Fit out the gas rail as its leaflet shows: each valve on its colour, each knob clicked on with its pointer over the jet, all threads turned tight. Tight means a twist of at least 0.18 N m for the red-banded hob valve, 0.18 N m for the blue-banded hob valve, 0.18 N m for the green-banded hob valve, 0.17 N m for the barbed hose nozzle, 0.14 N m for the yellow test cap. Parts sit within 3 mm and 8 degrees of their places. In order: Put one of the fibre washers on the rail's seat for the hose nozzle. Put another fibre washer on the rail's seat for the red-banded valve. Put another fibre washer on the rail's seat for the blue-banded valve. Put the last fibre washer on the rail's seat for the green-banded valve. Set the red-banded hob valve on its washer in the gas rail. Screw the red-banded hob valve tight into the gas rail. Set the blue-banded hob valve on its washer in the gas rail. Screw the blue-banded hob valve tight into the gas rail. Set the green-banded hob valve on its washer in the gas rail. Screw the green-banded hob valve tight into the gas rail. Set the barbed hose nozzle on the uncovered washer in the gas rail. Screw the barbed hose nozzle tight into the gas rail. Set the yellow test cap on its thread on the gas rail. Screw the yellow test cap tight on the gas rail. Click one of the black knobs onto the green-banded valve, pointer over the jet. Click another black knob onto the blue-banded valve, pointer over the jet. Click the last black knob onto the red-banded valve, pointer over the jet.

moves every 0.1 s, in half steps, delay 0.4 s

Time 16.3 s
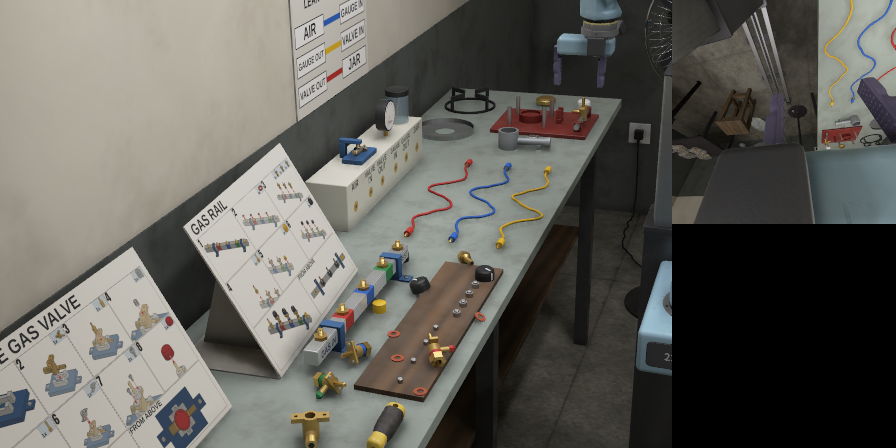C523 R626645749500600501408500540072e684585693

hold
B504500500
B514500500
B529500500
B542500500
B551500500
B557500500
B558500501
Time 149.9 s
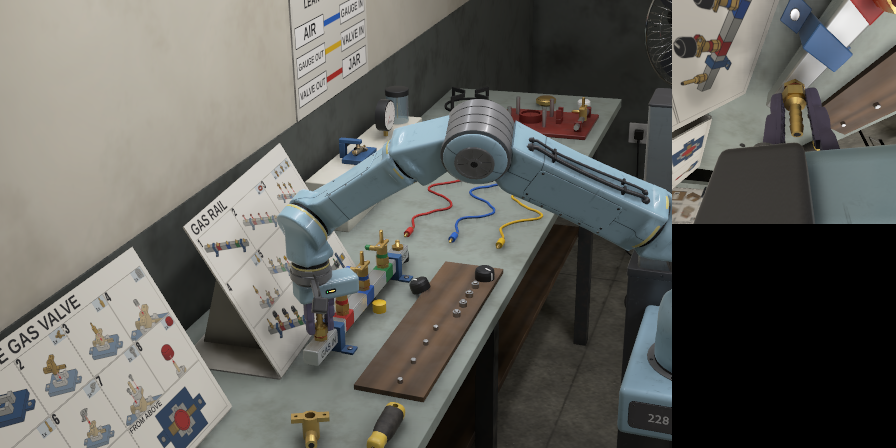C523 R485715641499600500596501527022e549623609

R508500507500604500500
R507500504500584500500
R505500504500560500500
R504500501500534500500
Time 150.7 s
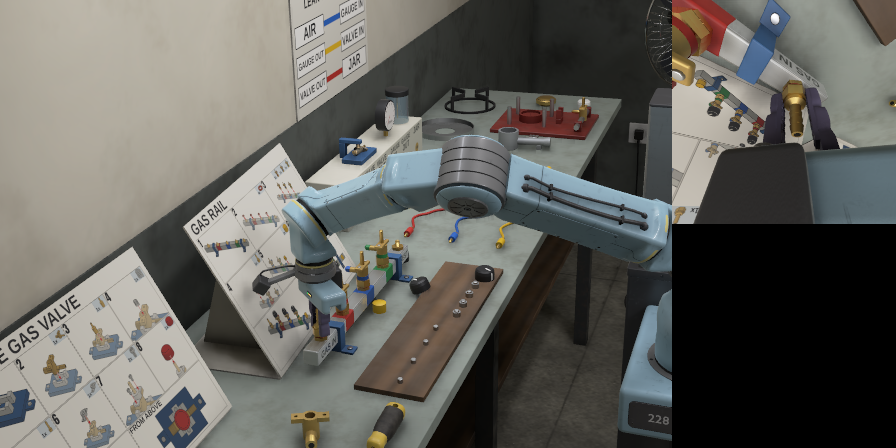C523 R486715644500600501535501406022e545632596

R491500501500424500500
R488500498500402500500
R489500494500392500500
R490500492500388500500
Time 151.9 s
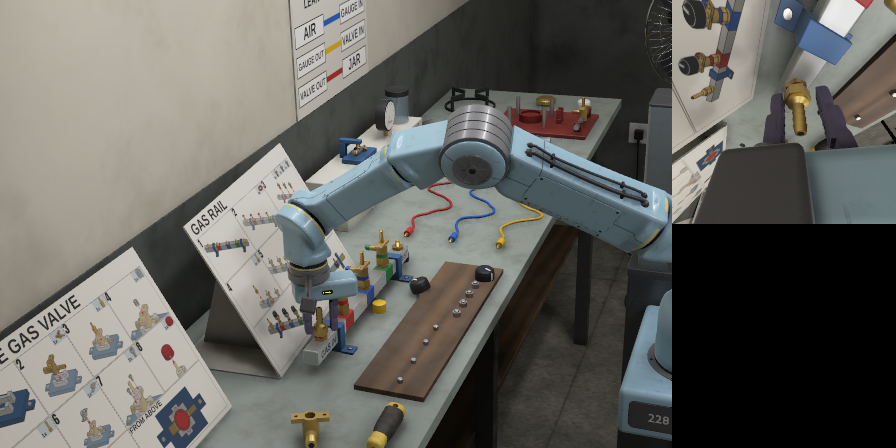C523 R484715641500600500595500531032e548624609

R513500498500390500500
R515500499500392500500
R514500503500392500500
R513500506500392500500
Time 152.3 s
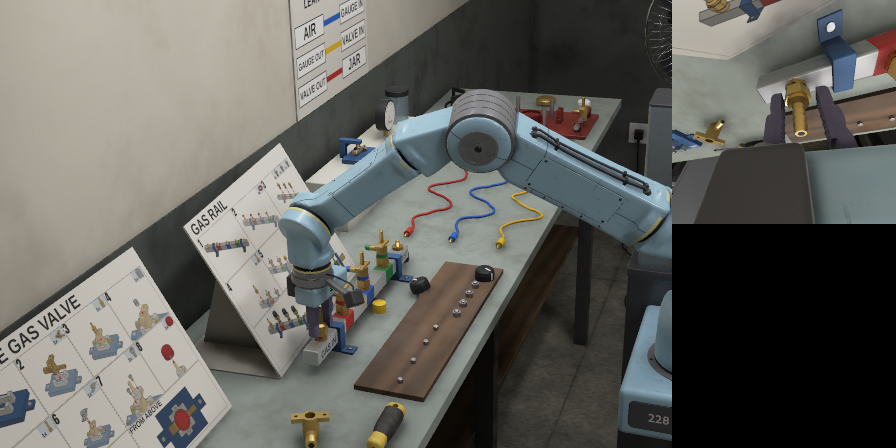C523 R486715638500600499543500590032e551620615

R512500508500392500500
R511500510500392500500
R508500513500392500500
R504500514500392500500
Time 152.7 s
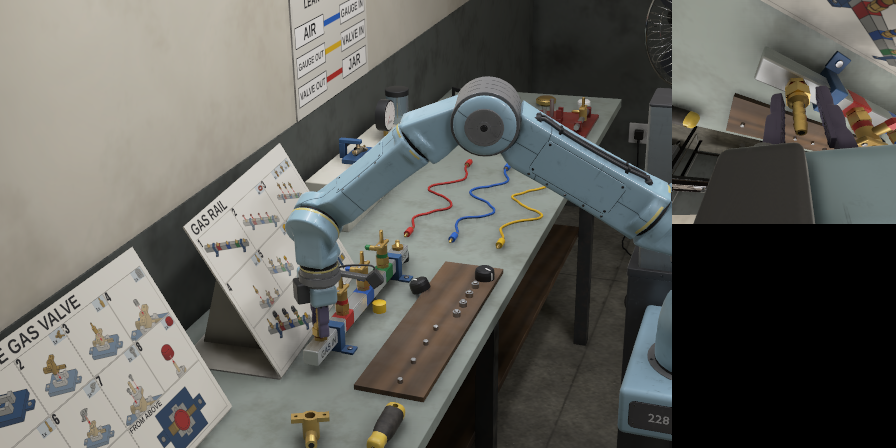C523 R489715638501600499463501593032e554617623

R502500513500392500500
R500500513500394500500
R496500513500392500500
R492502512500394500500
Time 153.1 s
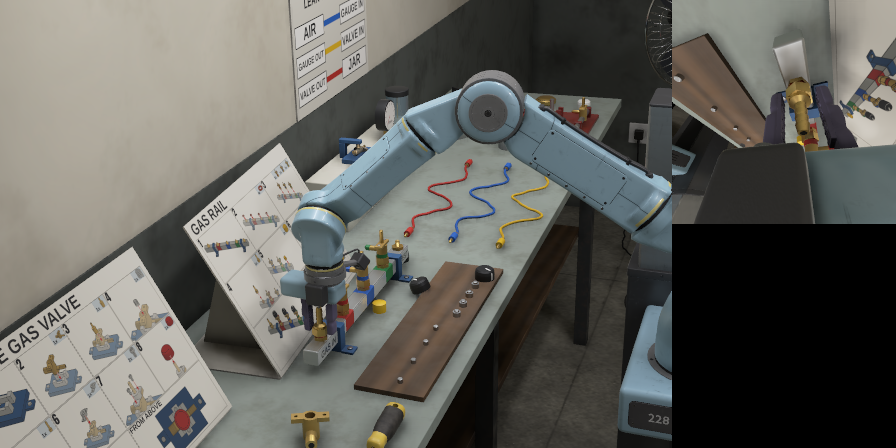C523 R491715641501600500404501527032e557617634

R492502506498416499500
R493500502500444500468
R498500499500490500500e501504509
R502500494500536500500
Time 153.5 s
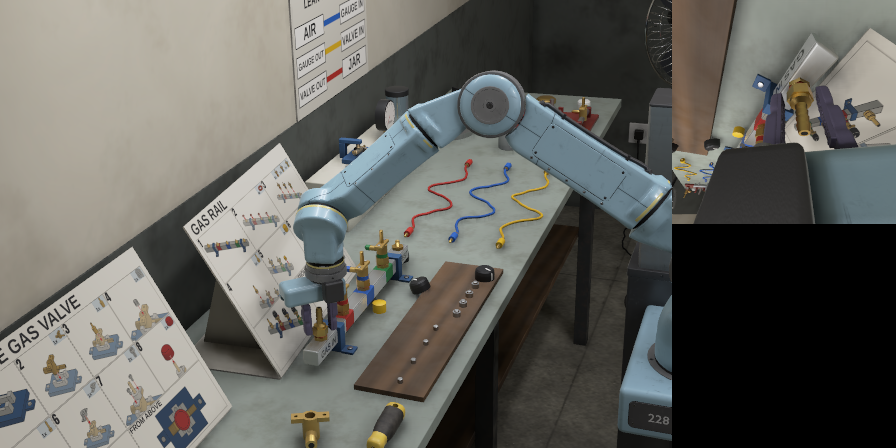C523 R491715643501600501409501457032e558618640

R504500495500574500500
R506500496500598500500
R504500493500610500500
R504500493500610500500
